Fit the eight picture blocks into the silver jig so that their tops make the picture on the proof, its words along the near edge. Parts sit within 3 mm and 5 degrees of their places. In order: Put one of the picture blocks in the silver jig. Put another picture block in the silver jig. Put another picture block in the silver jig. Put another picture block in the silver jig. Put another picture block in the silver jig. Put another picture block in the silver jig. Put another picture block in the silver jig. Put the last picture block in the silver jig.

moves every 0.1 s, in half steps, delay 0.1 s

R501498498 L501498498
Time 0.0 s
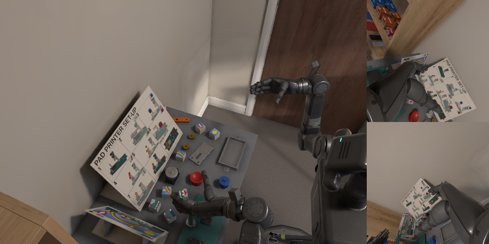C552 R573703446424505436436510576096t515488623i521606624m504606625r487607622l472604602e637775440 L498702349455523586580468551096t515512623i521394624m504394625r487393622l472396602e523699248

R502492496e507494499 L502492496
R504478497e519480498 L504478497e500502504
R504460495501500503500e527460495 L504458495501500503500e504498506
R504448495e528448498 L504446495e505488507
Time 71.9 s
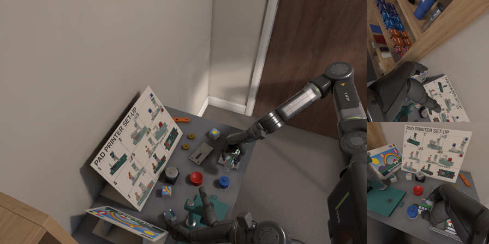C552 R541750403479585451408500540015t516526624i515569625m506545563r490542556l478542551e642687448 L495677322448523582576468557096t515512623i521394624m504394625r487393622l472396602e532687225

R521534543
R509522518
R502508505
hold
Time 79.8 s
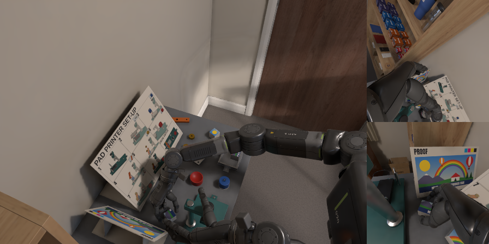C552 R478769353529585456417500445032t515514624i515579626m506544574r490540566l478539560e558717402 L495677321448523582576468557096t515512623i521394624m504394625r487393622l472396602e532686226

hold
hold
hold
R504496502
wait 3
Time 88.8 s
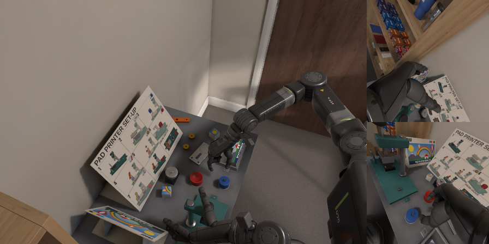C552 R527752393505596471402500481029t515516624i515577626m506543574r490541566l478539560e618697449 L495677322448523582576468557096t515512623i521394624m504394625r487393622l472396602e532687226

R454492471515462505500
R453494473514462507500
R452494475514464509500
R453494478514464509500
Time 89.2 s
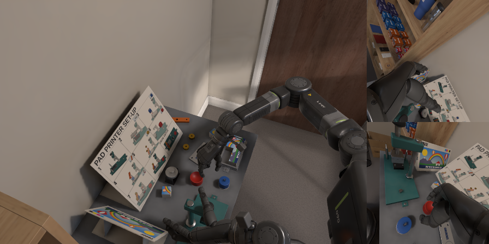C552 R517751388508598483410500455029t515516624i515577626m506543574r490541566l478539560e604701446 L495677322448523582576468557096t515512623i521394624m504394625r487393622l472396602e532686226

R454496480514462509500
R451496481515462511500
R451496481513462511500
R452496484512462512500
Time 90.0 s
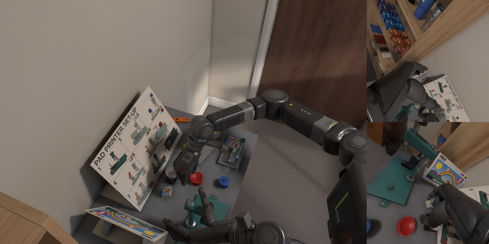C552 R496751382497600502445500416029t515516624i515577626m506543574r490541566l478539560e581705434 L495677322448523582576468557096t515512623i521394624m504394625r487393622l472396602e532686226

R446500488508462515500e447498457
R444500487508464515500
R440502487506462516500
R437504488503462517500
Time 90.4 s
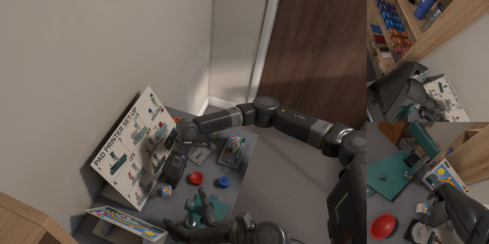C552 R484751380486599505469500405029t515516624i515577626m506543574r490541566l478539560e570705425 L495677322448523582576468557096t515512623i521394624m504394625r487393622l472396602e532687226

R446514488503464517500
R460528490504470515500
R480530495502478510500
R494516499
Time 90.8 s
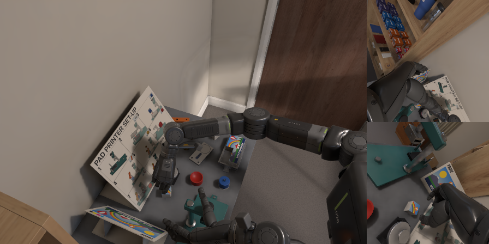C552 R473755378475597502492500400029t515516624i515577626m506543574r490541566l478539560e560707413 L495677322448523582576468557096t515512623i521394624m504394625r487393622l472396602e532686226

hold
hold
hold
hold
hold
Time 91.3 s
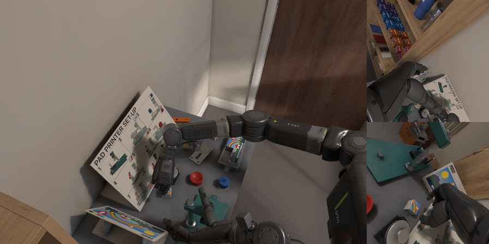C552 R473757378474597501495499400029t515516624i515577626m506543574r490541566l478539560e559708410 L495677322448523582576468557096t515512623i521394624m504394625r487393622l472396602e532686226

hold
hold
R504496500
hold
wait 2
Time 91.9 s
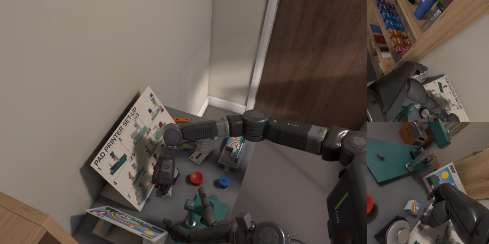C552 R473756378474597501495499400029t515516624i515577626m506543574r490541566l478539560e559708411 L495677322448523582576468557096t515512623i521394624m504394625r487393622l472396602e532686226

R503526499
R503550499
R503562499
R500548500
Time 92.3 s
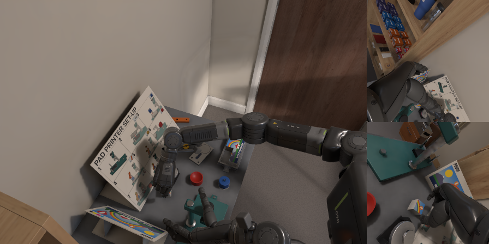C552 R473763378474597501495499400029t515516624i515577626m506543574r490541566l478539560e560710410 L495677322448523582576468557096t515512623i521394624m504394625r487393622l472396602e532687226

R502530501
hold
hold
hold
Rt500505500i500494500
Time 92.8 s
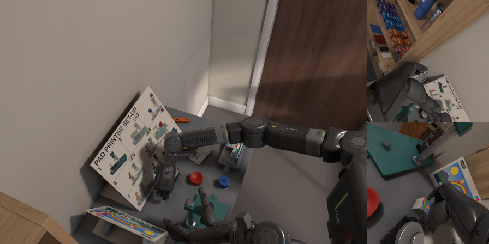C552 R473769378474597501495499400029t515516624i515577626m506543574r490541566l478539560e559713408 L495677322448523582576468557096t515512623i521394624m504394625r487393622l472396602e532686226

R503498499
Ri500494500
Rt500504500i500494500
Ri500494500
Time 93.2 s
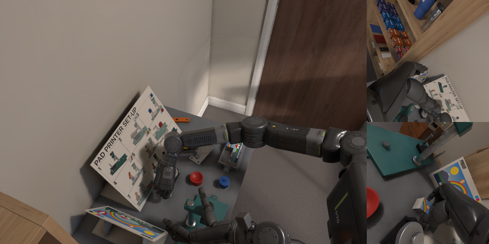C552 R473769378474597501495499400021t515521624i515571626m507543574r490541566l478539560e559713408 L495677322448523582576468557096t515512623i521394624m504394625r487393622l472396602e532686226

Rt500504500i500494500
Rt500507499i501492498l500500499
Rt502522494i504478492m500500497r500500497l501501498
Rt504535487i506466485l501500497
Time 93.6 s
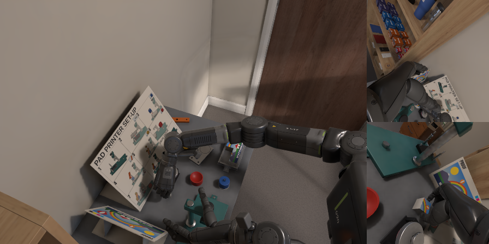C552 R473769378474597501495499400018t515522624i515567626m507543574r490541566l478539559e559713408 L495677322448523582576468557096t515512623i521394624m504394625r487393622l472396602e532686226

Rt504539485i506464483m500500497r500500497l501501497
R503486499t504539484i506464482m500500497r500500497
R503468499m500500497r500500497l501500498
R504442502502502501500m500500497r500500497l500500498e503470521
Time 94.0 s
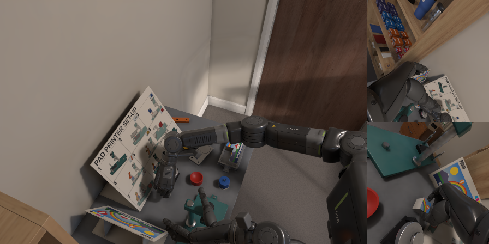C552 R473767378474597501495499400016t515524624i515567625m507543570r490541562l479540556e559713408 L495677322448523582576468557096t515512623i521394624m504394625r487393622l472396602e532687226

R511420505500504500500m500500497r500500497l500500498
R528410516500508500500
R549420528500510500500i507463483m500500497r500501497l500501498
R569440542500512500500
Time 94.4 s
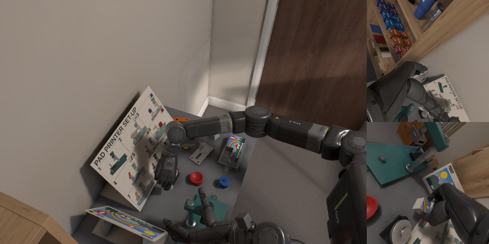C552 R477752380474597502491500400016t515524624i515567625m507543567r490541559l479540554e562707415 L495677321448523582576468557096t515512623i521394624m504394625r487393622l472396602e532687226

R583460553498512499500
R590478557498512499500m500501498r499501498l500501498e589492578
R592488557498514499500e594490572
R595494557501514498500e600488565
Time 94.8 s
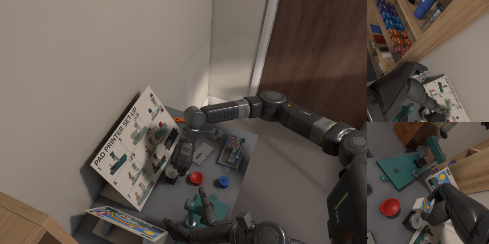C552 R493745390474596504482500402016t515524624i515567625m507544564r490542557l478541551e578705431 L495677322448523582576468557096t515512623i521394624m504394625r487393622l472396602e532687225

R593498556501514498500
R593500556500514500500
R594500558498514499500
R594502558498514499500
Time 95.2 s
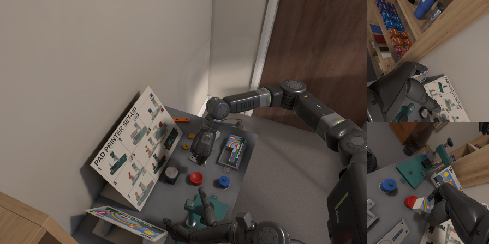C552 R512745402474596507472500404016t515524624i515567625m507544563r490542556l478541551e598702443 L495677322448523582576468557096t515512623i521394624m504394625r487393622l472396602e532687225

R592506557501514498500
R588518553501512498500
R580534547500512500500
R562546536498510499500
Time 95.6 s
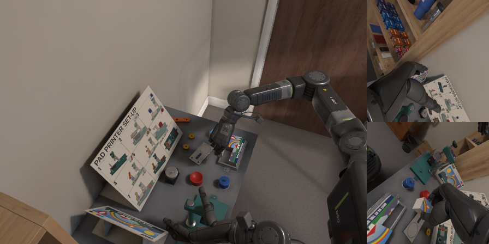C552 R530748414476597510463500407016t515524624i515567625m507544563r490542556l478541551e620697449 L495677322448523582576468557096t515512623i521394624m504394625r487393622l472396602e532687226

R537550520
R516540508501504498500
hold
hold
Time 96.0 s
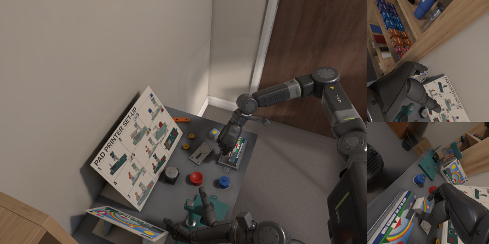C552 R537757418477597511459500409016t515524624i515567625m507544563r490542556l478541551e629694450 L495677322448523582576468557096t515512623i521394624m504394625r487393622l472396602e532687225

hold
R501498498
R501500498
R497510496
R495520496
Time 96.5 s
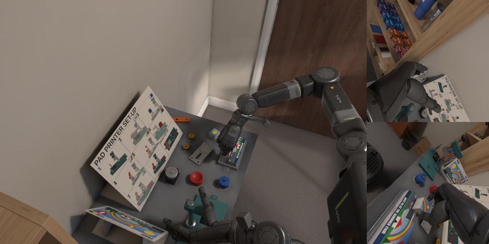C552 R537757418477597511459500409016t515524624i515567625m507544563r490542556l478541551e629694450 L495677322448523582576468557096t515512623i521394624m504394625r487393622l472396602e532687225

R497526496
R502526496
R507516495
R512506493
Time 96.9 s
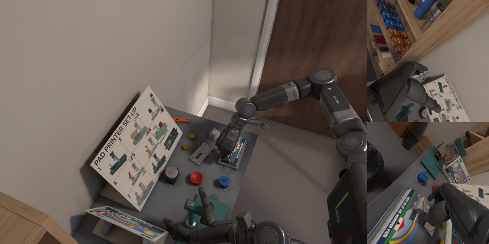C552 R536763418477597511459500409016t515524624i515567625m507544563r490542556l478541551e628695449 L495677322448523582576468557096t515512623i521394624m504394625r487393622l472396602e532687225

R511500496
R506502496
R501506498
R501510498
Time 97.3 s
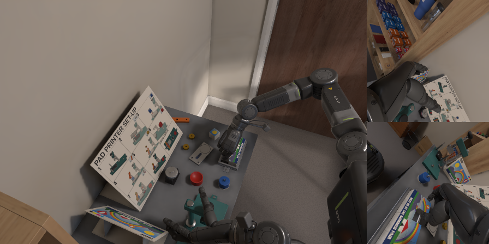C552 R538764417477597511459500409016t515524624i515567625m507544563r490542556l478541551e629695449 L495677322448523582576468557096t515512623i521394624m504394625r487393622l472396602e532687225

R501512498
R499512497
R499508497
hold
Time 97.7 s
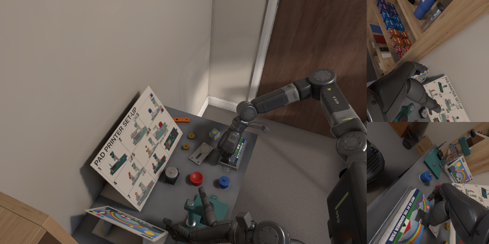C552 R537767417477597511459500409016t515524624i515567625m507544563r490542556l478541551e628696449 L495677322448523582576468557096t515512623i521394624m504394625r487393622l472396602e532687225

hold
Rt504529490i505471488r500501500
Rt501510498i501489498
Rt500499500i501500500r500499500
Rt500499500i501501500r500499500
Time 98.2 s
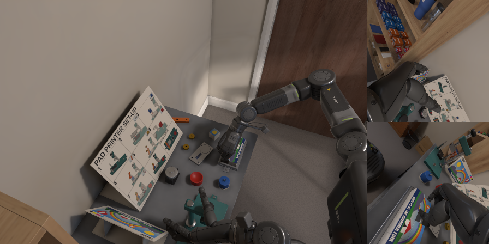C552 R537767417477597511459500409017t515524624i515567625m507544563r490543556l478541551e628696449 L495677322448523582576468557096t515512623i521394624m504394625r487393622l472396602e532687225

Rt500499500i501502500
Rt500499500i500502500
Rt500495500i500505500m500500502r500500501l500499501
Rt500494500i500507500m500499506r500498503l501497503
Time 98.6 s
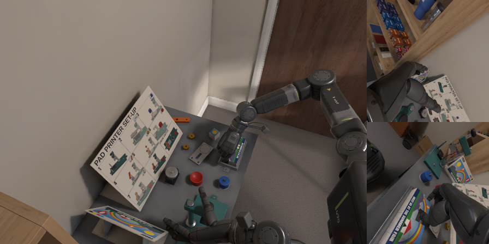C552 R537767417477597511459500409021t515521624i515571626m507544563r490542556l478541551e628696449 L495677322448523582576468557096t515512623i521394624m504394625r487393622l472396602e532687226

Rt500496500i500505500m500500506r500499506l501498505
Rt500499500i500502500m500500506r500499504
R501494498t500501500m499500505
R501474498m499500504r500501504l500500504
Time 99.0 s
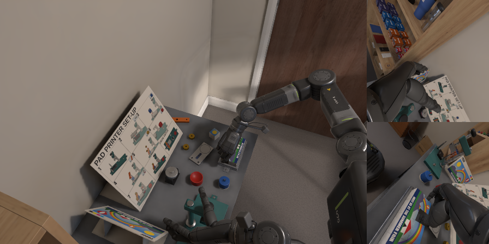C552 R537767417477597511459500409028t515517624i515576626m507544570r490540561l479539556e628696449 L495677322448523582576468557096t515512623i521394624m504394625r487393622l472396602e532687225

R500452500r500500504
R498430504497506496500r500501503
R497424507494512490500m500500501r500500502
R494432513492518485500
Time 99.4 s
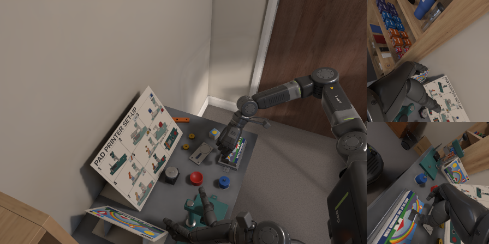C552 R537757418478597510457500410028t515517624i515576626m506544573r490541565l478539559e629694450 L495677322448523582576468557096t515512623i521394624m504394625r487393622l472396602e532687225

R492450516491520482500
R492460516490522480500
R494466517489520481500
R495478511493514488500
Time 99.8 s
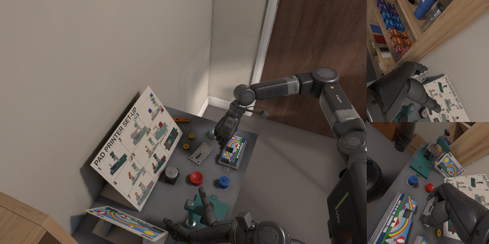C552 R536747421492600505444500417027t515517624i515576626m506544574r490541566l479539559e627694450 L495677322448523582576468557096t515512623i521394624m504394625r487393622l472396602e532687225

R499490502
hold
hold
R501498498
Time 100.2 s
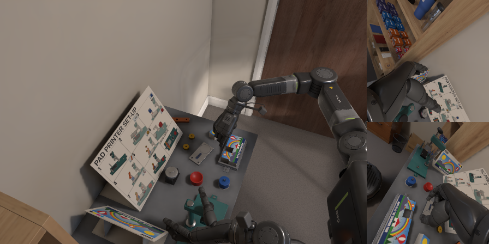C552 R536745422496600503441500419027t515517624i515576626m506544574r490541566l479539559e626694450 L495677322448523582576468557096t515512623i521394624m504394625r487393622l472396602e532687225

hold
hold
R499500497
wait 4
Rt500497501i500504501
Rt500488501i499514501
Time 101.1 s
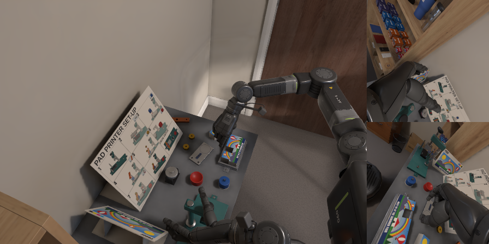C552 R536746422496600503441500419028t515517624i515576626m506544574r490541566l479539559e626694450 L495677322448523582576468557096t515512623i521394624m504394625r487393622l472396602e532687225

Rt500478500i500520500
Rt500475498i500523497
Rt500482498i500516497
Ri500509498
